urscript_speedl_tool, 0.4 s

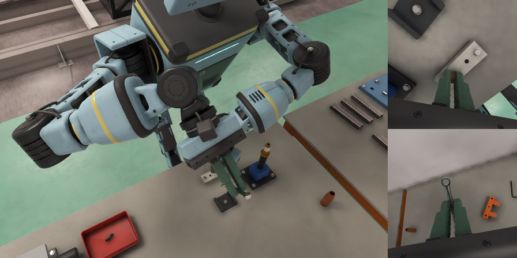R 84 483 260, 49 65 -58, -84 16 -52, 8. L 96 840 517, 0 100 0, -86 0 51, 7. Base. Camera 1691, 1 77 63, 100 -2 0

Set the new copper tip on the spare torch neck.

speedl(in_tool([0.000, 0.000, 0.000, 0.00, 0.00, 0.00]), a=5) # right
rq_move(255) # right
speedl(in_tool([0.000, 0.000, -0.022, 0.00, 0.00, 0.00]), a=5) # left
rq_move(255) # left
set_base([0.000, 0.000, 0.000])
